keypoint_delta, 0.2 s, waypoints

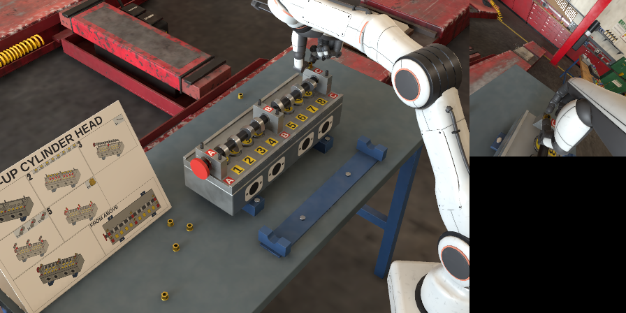R 202 991 1409, 1 100 -1, 66 0 75, 5, tips 24 47 155, 25 86 157, 9 62 105, -14 57 94, -31 55 84. Base. Camera 1178, 0 68 73, 100 0 0

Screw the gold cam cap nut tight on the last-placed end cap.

R500501499505501505497501500t500500500i500500500m500500500l501500499 B500500500
